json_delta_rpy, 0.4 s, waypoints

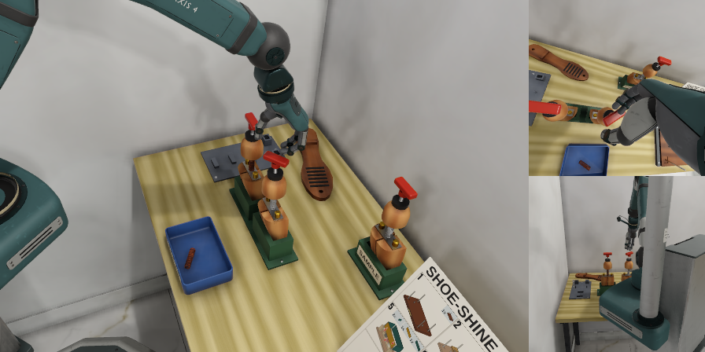R 473 -338 1095, -4 43 -90, 35 -84 -42, 44, tips 15 17 124, 21 76 125, 4 76 126. Base. Camera -187 -633 1687, 65 31 -69, 46 -89 4

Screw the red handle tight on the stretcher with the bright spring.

{"arm": {"position": {"x": -3.7, "y": -6.2, "z": -5.0}, "rotation": {"roll": -25.5, "pitch": 8.2, "yaw": 43.2}, "thumb": {"thumb_x": 0.1, "thumb_y": 0.1, "thumb_z": 0.0}, "index": {"index_x": 0.0, "index_y": -0.1, "index_z": 0.0}, "middle": {"middle_x": 0.0, "middle_y": -0.1, "middle_z": 0.0}}, "base": {"forward": -0.1, "left": 0.0, "turn_left": 0.0}}
